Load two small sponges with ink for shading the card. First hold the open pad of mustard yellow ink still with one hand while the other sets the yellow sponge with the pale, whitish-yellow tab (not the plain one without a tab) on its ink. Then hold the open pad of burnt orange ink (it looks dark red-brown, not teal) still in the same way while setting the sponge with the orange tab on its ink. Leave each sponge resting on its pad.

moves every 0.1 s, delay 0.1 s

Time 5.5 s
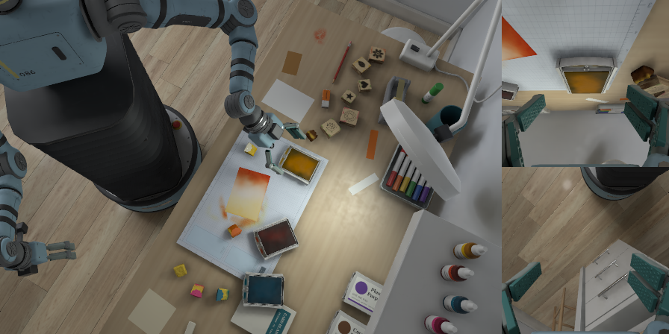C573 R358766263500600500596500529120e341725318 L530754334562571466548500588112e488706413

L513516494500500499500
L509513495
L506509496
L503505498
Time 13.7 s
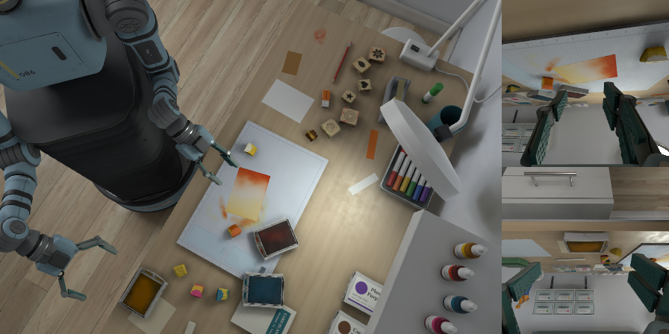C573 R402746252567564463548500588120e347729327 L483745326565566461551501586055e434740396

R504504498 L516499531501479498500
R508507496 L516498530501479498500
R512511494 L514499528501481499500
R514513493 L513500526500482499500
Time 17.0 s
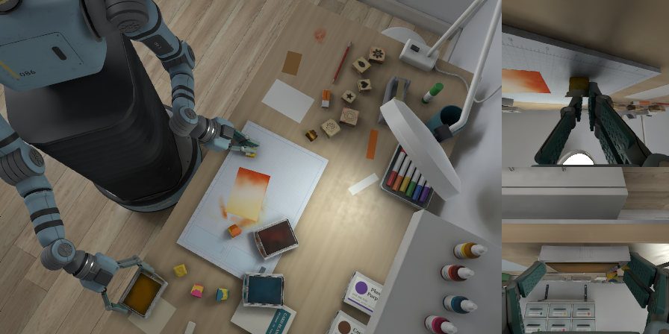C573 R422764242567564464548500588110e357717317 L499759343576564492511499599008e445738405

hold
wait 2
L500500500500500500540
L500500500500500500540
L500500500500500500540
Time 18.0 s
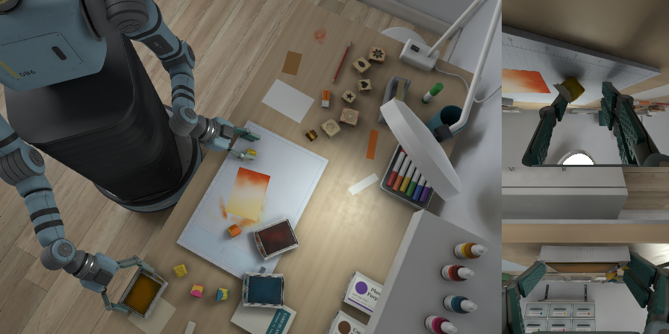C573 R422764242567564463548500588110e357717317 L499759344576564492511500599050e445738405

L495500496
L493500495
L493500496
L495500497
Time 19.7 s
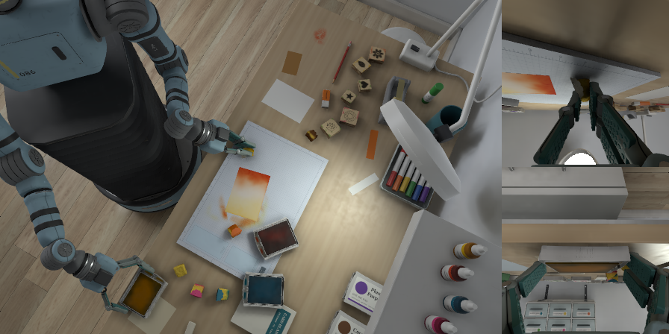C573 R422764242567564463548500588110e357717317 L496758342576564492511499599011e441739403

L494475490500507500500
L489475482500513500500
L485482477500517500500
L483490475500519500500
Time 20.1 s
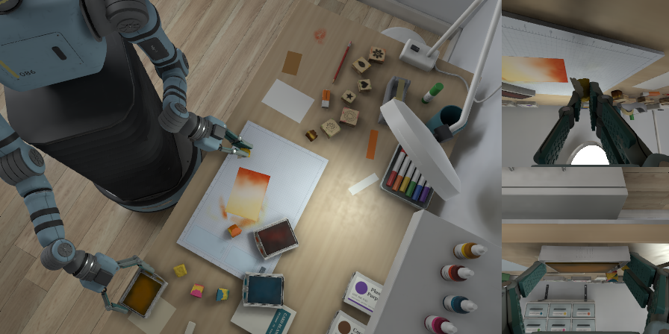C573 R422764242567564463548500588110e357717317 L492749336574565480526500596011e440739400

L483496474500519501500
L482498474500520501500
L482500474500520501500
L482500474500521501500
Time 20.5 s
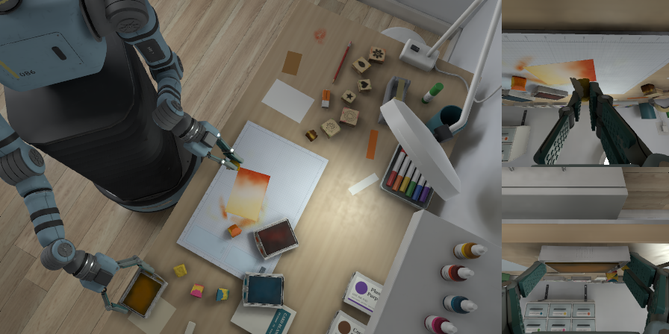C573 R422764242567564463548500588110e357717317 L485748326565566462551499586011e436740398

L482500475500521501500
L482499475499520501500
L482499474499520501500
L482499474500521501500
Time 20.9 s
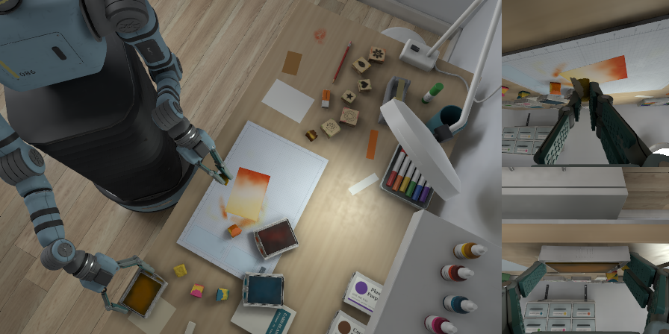C573 R422764242567564463548500588110e357717317 L477748315552566446572499569011e436740397

L482499475500521501500
L481499475500521501500
L481499475500521501500
L481500475500521501500
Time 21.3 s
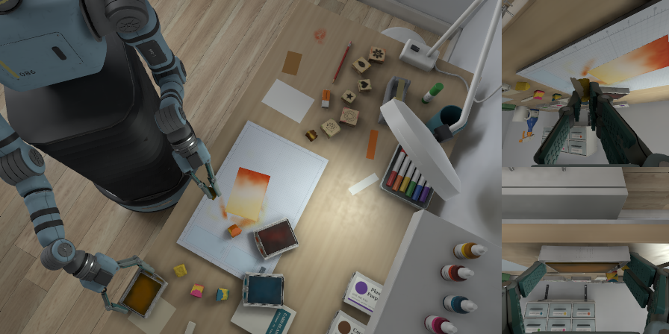C573 R422764242567564463548500588110e357717317 L469748304532567433590499543011e440740393

L480499473500520501500
L479499472500520501500
L477499469500521501500
L475499466501521501500
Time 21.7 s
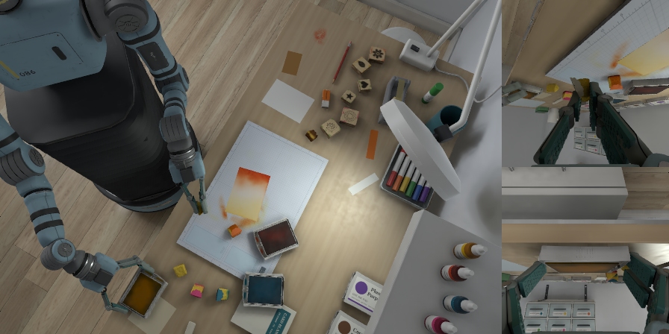C573 R422764242567564463548500588110e357717317 L462747294515568428598499520011e442739386

L471498462501520501500
L468498458501520501500
L466498456500519501500
L466498455500519500500
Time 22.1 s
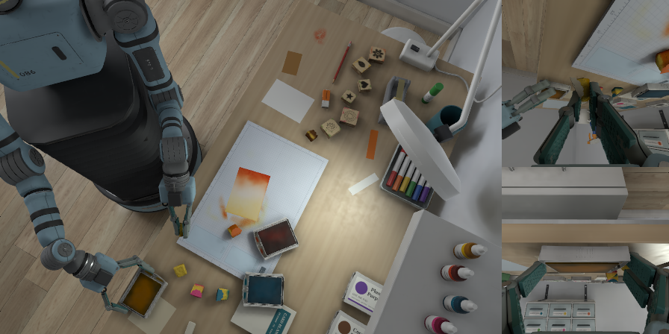C573 R422764242567564463548500588110e357717317 L448747274493569428599500490011e437736369

L467497455501518500500
L466497455501518500500
L466497454500518500500
L467499456500517500500
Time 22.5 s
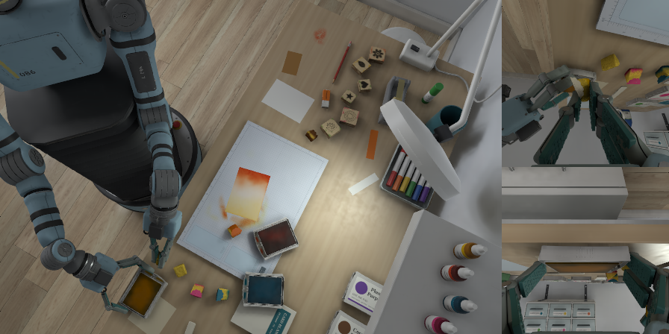C573 R422764242567564463548500588110e357717317 L436747258477571433595500468011e433727351

L472504462500514500500
L477510469500511500500
L484516478499507500500
L491519487
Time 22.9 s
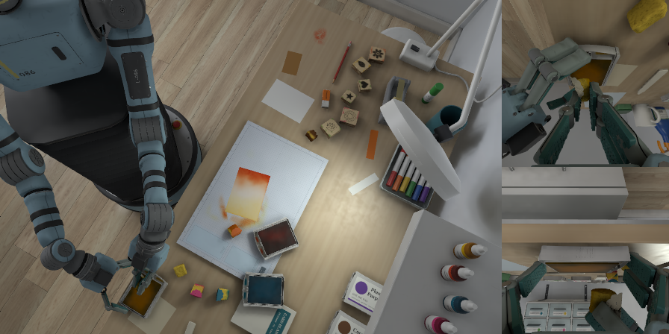C573 R422764242567564463548500588110e357717317 L426751245467571438588500453011e433717339

L497517495
L499513498
L500508499
hold
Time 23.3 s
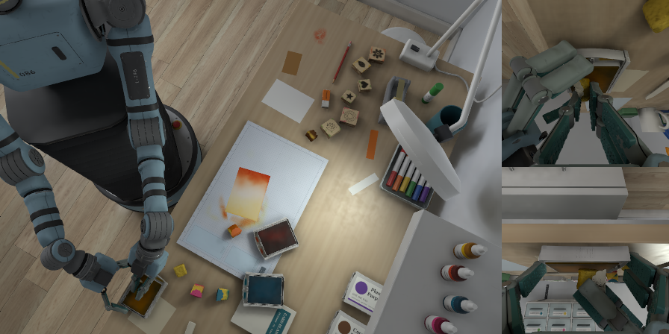C573 R422764242567564463548500588110e357717317 L425757243466571438588500452011e433716338

hold
hold
L500500500500500500540
L500500500500500500540
L500500500501500500540
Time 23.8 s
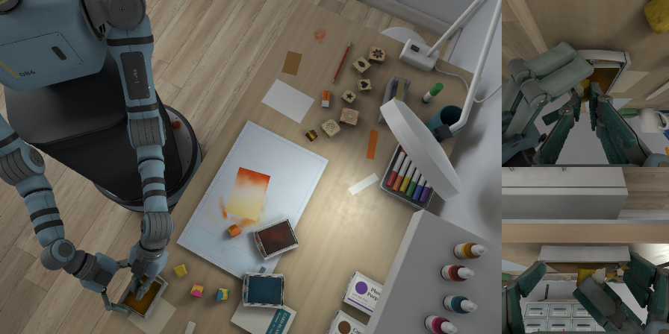C573 R422764242567564463548500588110e357717317 L425757243467571438588500452016e433716338

L500501500501500500532
L500500500500500500500
hold
hold
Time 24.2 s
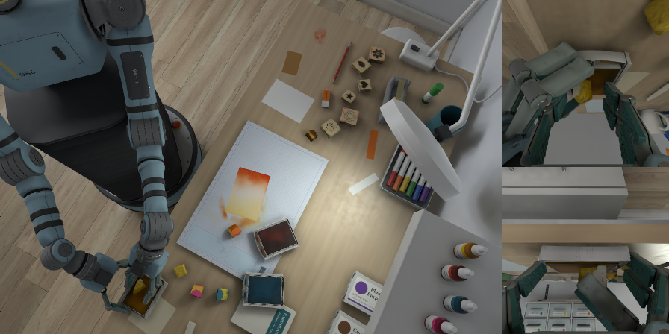C573 R422764242568564463548500588110e357717317 L425757243467571438588500453055e433716338

hold
L504498501
L508496503
L508497501
L506499497
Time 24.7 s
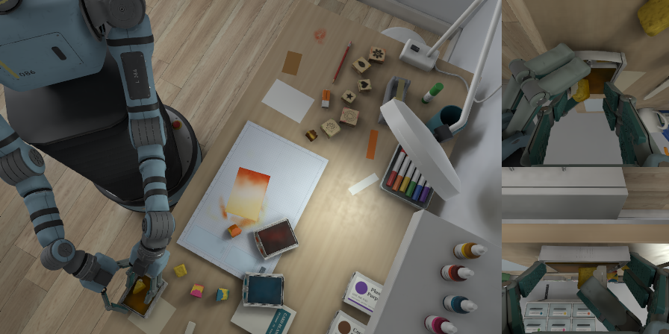C573 R422764242568564463548500588110e357717317 L427756244467571438588500453055e435717339

L505499495
L505499495
L505498494
L505498494
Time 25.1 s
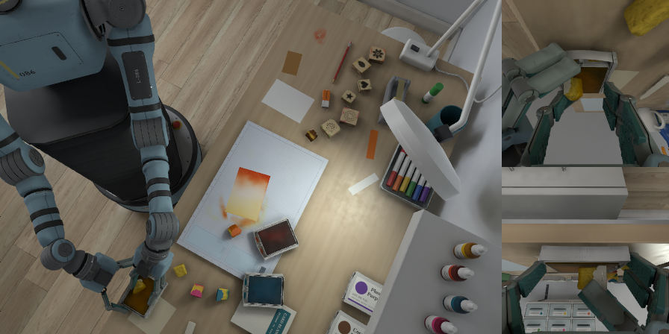C573 R422764242567564463548500588110e357717317 L429755242466571438588500452055e437714336

L505497494
L504497495
L504497495
L503496496
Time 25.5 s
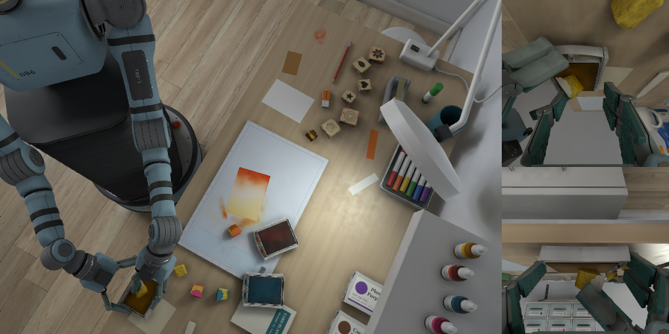C573 R422764242568564463548500588110e357717317 L431754240466571438588500452055e438711334

L503494497
L502493498
L501496499
L500499500
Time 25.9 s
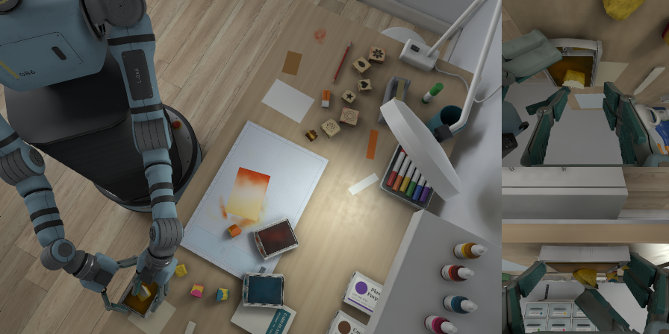C573 R422764242568564463548500588110e357717317 L432752239467571438588500452055e439710333

hold
hold
R500501500500500500510
hold
hold
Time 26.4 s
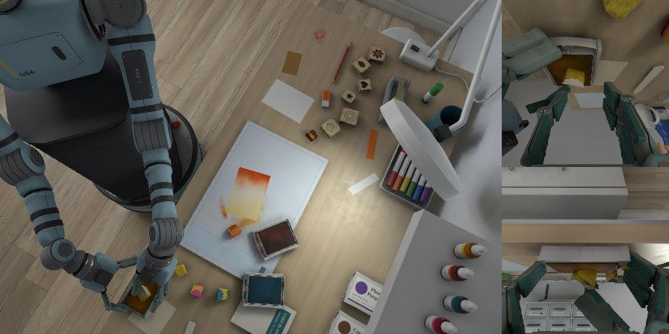C573 R422764242567564464548500588120e357717317 L432752239467571438588500453055e439710333

hold
R499498500
R494493503
R487488507
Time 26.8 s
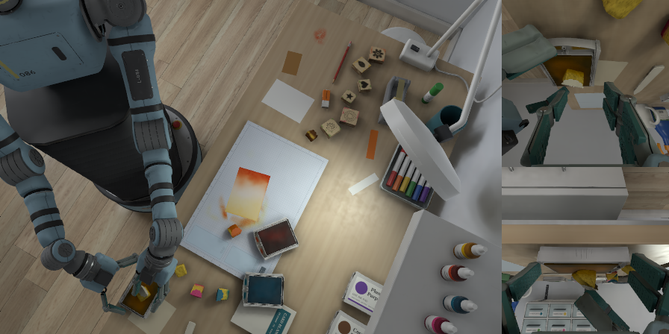C573 R421763242567564463548500588120e357718318 L432752239467571438588500452055e439710333

R479480511500499500500
R473474514500497500492 L499499501500500500529
R471472514500495500500 L497500502
R474475511500493500500 L495501504500500500540
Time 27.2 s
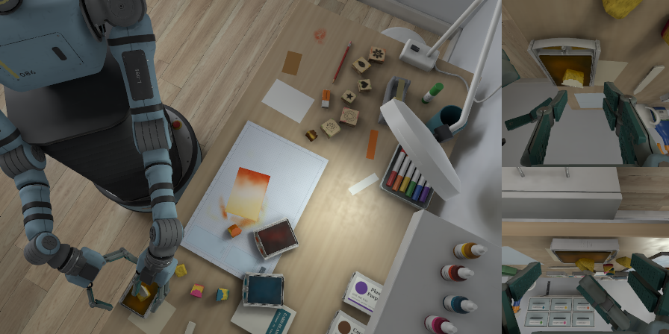C573 R412755247568564464546501589117e351726324 L432752239466571438588500452058e439710334

R478478509501492500500 L493501505500500500540
R482482507501493500500 L492502507500500500531
R487486505501495499500 L492502506
R491490503500496499500 L494502505
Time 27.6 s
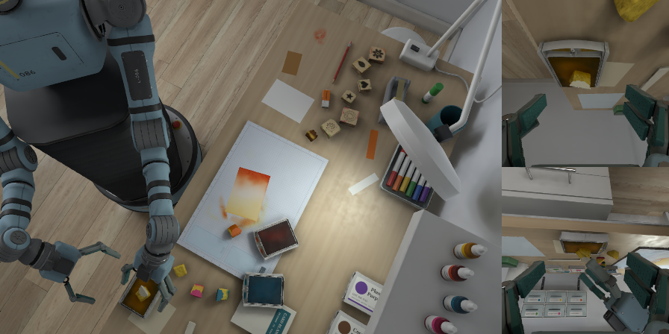C573 R403746251571564471538500593112e345727322 L428753241467571438588500453112e436714336

hold
hold
R500500500
hold
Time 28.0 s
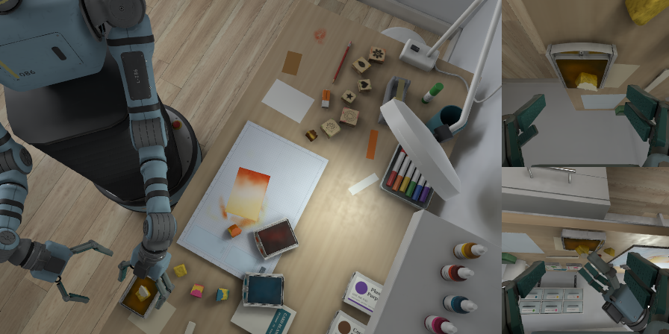C573 R401744251572564473535500593112e343726321 L428753242466571438588500452112e435715337

L500500501
L503502507
L506505513
L504511507500501500500
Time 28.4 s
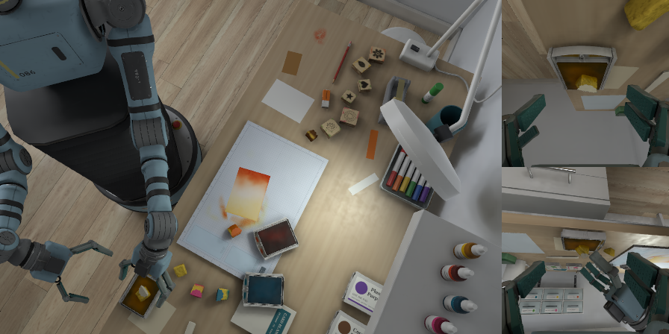C573 R401744251572564473535500594112e343726321 L429754245467571438588500453112e436717339

L498516497
L494517490
L493515488
L495512489
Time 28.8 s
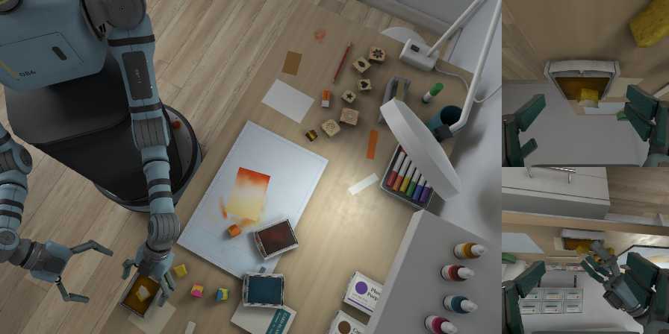C573 R401744251572564473536500593112e343726321 L427761242465571439587500451112e436714336

L496509492
L498505496
hold
hold
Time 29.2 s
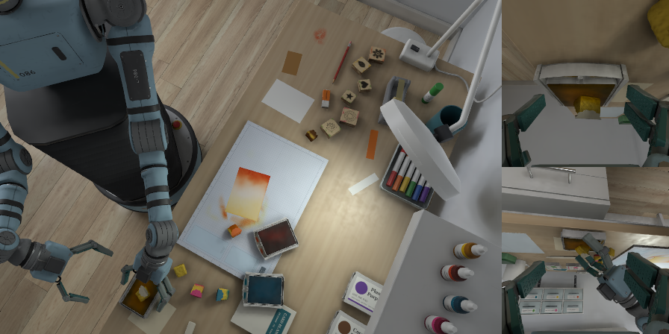C573 R401744251572564473535500593112e343726321 L426763240466571438587500452112e436710333

L500499500500500500465
hold
hold
hold
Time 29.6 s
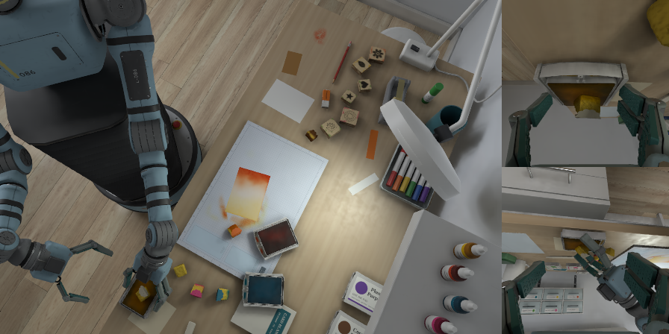C573 R401744251572564473535500594112e343726321 L426763240466571439587500452088e436710333

hold
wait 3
L500493500
L500485500
L501478501500499500500
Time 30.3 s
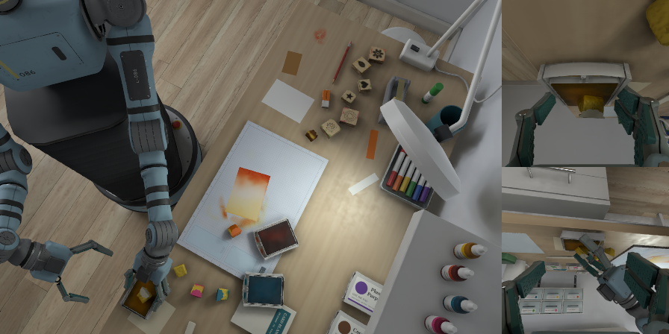C573 R401744251572564473535500594112e343726321 L426761240466571439588500452088e436711334

L503474504499498500500
L508475508499497500500
L514480512500495500500
L519487515500493501500
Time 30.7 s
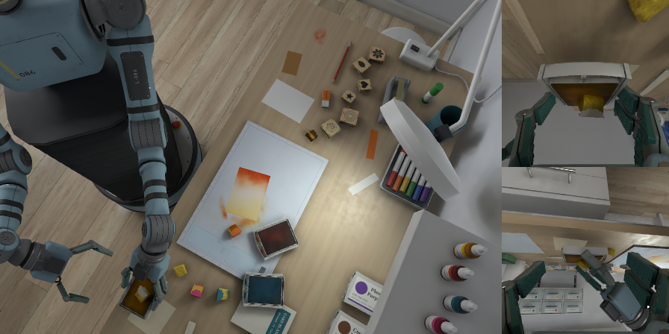C573 R401744251572564473535500594112e343726321 L430751243470571436590499456088e435716338

L521493517500491501500
L522498518500491500500
L522500518500491500500
L522500518500491500500
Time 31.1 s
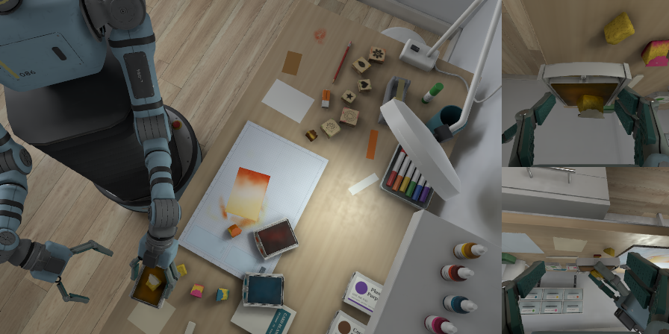C573 R401744251572564473535500594112e343726321 L437749249477571433594500467088e437723345

L522500518501491500500
L523500518501491500500
L523501518500491500500
L523501519500491500500
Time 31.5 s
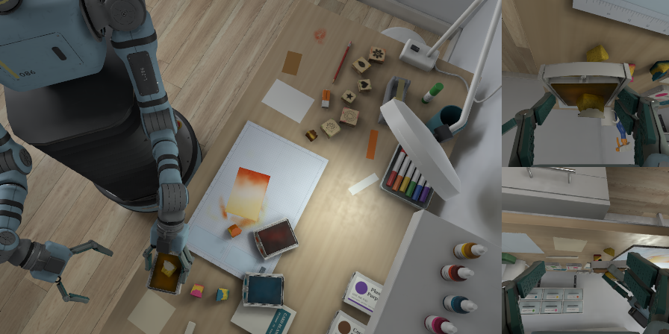C573 R401744251572564473535500594112e343726321 L448749257487571431598500481088e439728352

L523501519500490500500
L523500518500490500500
L523500518500491500500
L523500519501491500500
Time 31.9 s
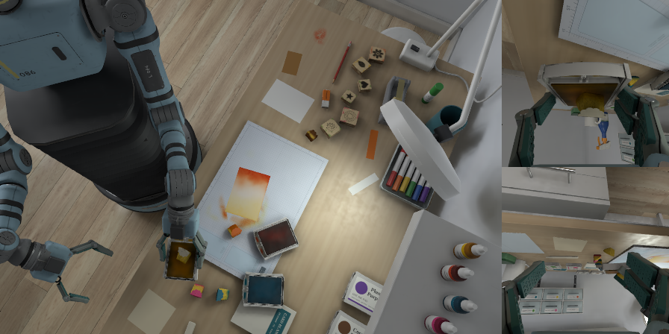C573 R401744251572564473535500594112e343726321 L457749265496570429600500494088e444731359

L523501519501490500500
L523501519500490500500
L523501519500491499500
L523500519500491499500
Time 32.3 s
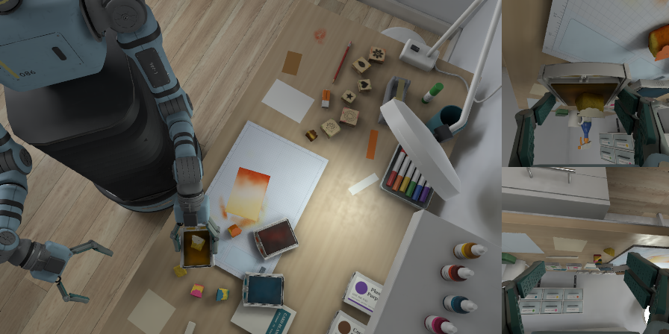C573 R401744251572564473535500594112e343726321 L466749273505571429600500507088e448733366

L523500519500490500500
L523500519500490500500
L523500519500490500500
L523500519501491500500
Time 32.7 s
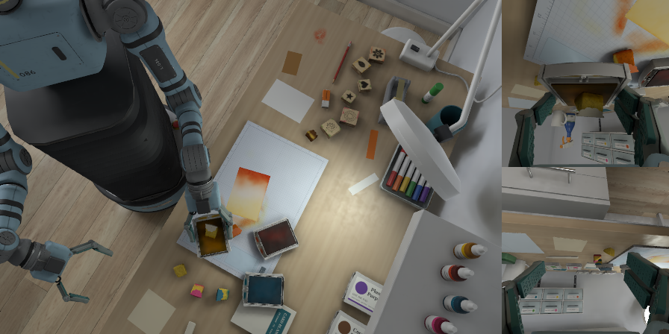C573 R401744251572564473535500594112e343726321 L475749280514571430598500519088e454734374

L523500519501491500500
L524500519500490500500
L523500519500490499500
L523500519500490499500
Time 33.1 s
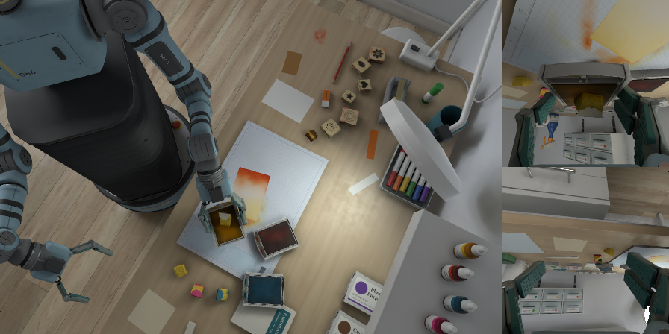C573 R401744251572564473535500594112e343726321 L485749289524571433594500534088e461733381

L523500519500491500500
L523500519500491500500
L523500520501490499500
L522499519501490499500
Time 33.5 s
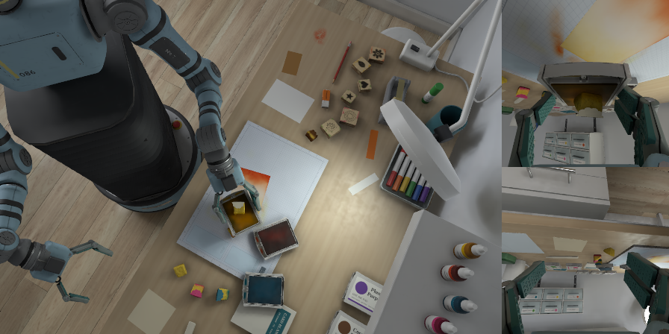C573 R401744251572564473535500594112e343726321 L494749296531571436590500544088e468730388

L522500519500491500500
L523500519500490500500
L523500519500490500500
L522499519500491499500
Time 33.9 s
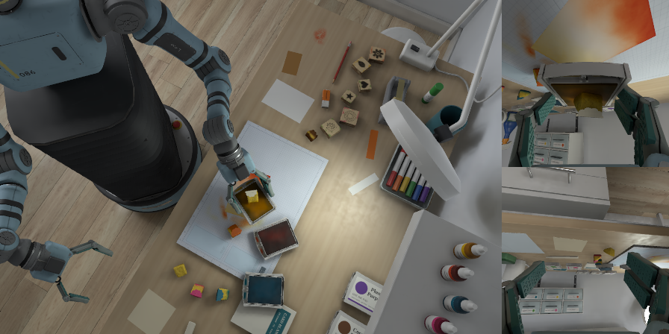C573 R401744251572564473535500594112e343726321 L503749303539571441583500556088e474725395

L522500519500491499500
L522500519501490500500
L522499520501490500500
L522499520501491499500
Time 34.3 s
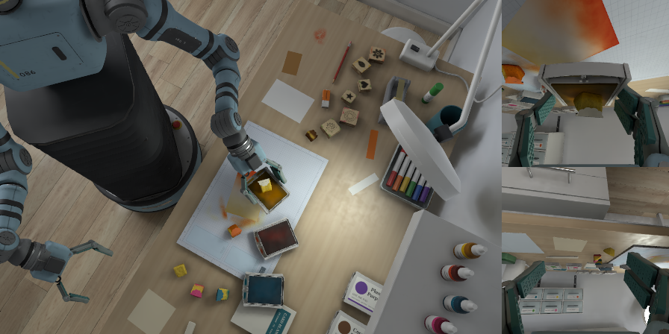C573 R401744251572564473535500594112e343726321 L512749311547571447574500567088e480719401

L522500520500491499500
L523500520500490500500
L523499520500490500500
L523499519501490500500
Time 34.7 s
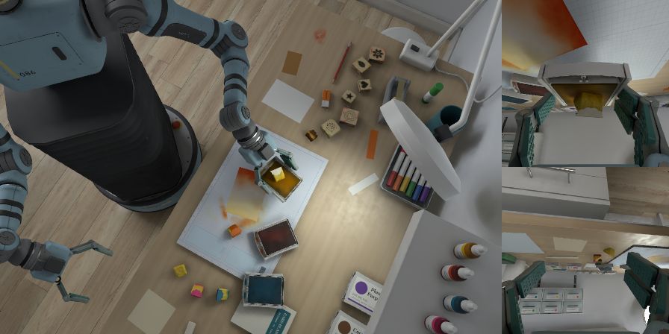C573 R401744251572564473535500594112e343726321 L521749319553571454565501576088e486712406

L522500520501490499500
L522502520500490499500
L521504519500491499500
L518510516500492500500
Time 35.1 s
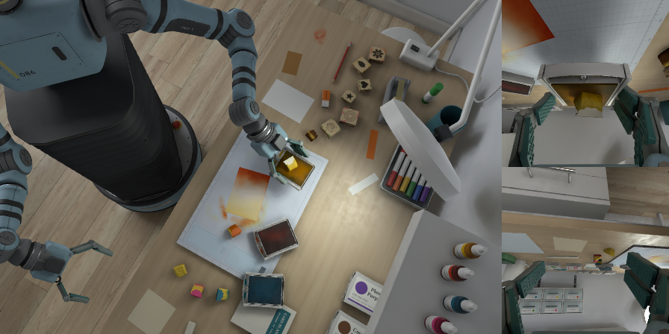C573 R401744251572564473535500594112e343726321 L531749327559571461554500584088e490706409

L513517513501494500500
L507521507
L502521502
L499517500500499500500
